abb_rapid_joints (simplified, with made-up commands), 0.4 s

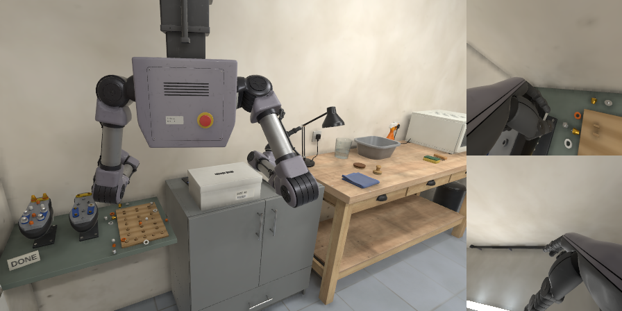R joints -46 18 140 42 64 -153, 237 -423 567, 2 -73 68, 82 40 41, 96, tips 15 -12 123, 26 105 124, 5 106 125, -16 106 122, -40 102 103. L joints -6 11 98 -23 -78 72, 397 424 175, 0 -2 -100, -39 -92 2, 5, tips 15 -32 125, 22 -61 125, 5 -43 74, -11 -40 66, -27 -37 59. Torso joints 658. Base. Camera -862 -35 813, 93 -12 -34, -12 -99 3
T_ROB_R: MoveAbsJ [-46.5,17.6,139.5,41.9,64.1,-152.5], v10, fine, tool0;
T_ROB_R: g_MoveTo 96.0;
T_ROB_R: Set_thumb [15.0,-12.1,123.1];
T_ROB_R: Set_index [25.9,105.4,124.4];
T_ROB_R: Set_middle [5.0,106.3,125.3];
T_ROB_R: Set_ring [-16.1,106.2,121.7];
T_ROB_R: Set_little [-39.7,102.0,103.2];
T_ROB_L: MoveAbsJ [-6.4,10.6,97.5,-23.5,-78.2,72.0], v10, fine, tool0;
T_ROB_L: g_MoveTo 5.3;
T_ROB_L: Set_thumb [15.0,-32.0,124.7];
T_ROB_L: Set_index [21.7,-61.4,125.3];
T_ROB_L: Set_middle [5.0,-43.3,74.0];
T_ROB_L: Set_ring [-11.3,-40.0,65.8];
T_ROB_L: Set_little [-27.0,-37.3,59.3];
Set_torso [658.4];
Set_base [0.0,0.0,0.0];

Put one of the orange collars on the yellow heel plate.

T_ROB_R: MoveAbsJ [-46.5,17.7,139.5,42.0,64.1,-152.6], v10, fine, tool0;
T_ROB_L: MoveAbsJ [2.0,9.4,73.1,-26.9,-59.3,72.9], v300, fine, tool0;
T_ROB_L: g_MoveTo 5.8;
T_ROB_L: Set_thumb [15.1,-32.1,124.7];
T_ROB_L: Set_index [21.4,-61.3,126.1];
T_ROB_L: Set_middle [5.0,-44.0,73.2];
T_ROB_L: Set_ring [-11.7,-40.3,65.3];
T_ROB_L: Set_little [-27.3,-37.2,59.4];
